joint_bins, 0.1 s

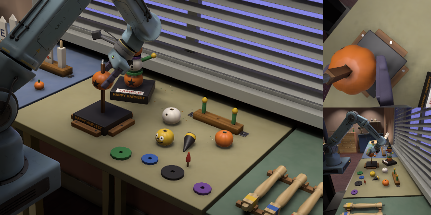R joints 14 42 13 97 -11 89 3, 500 36 144, -50 41 -76, 63 77 0, 62. Torso joints 486. Camera -616 -949 817, 73 50 -46, 58 -81 5

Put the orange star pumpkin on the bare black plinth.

127 134 127 129 131 119 129 184 128
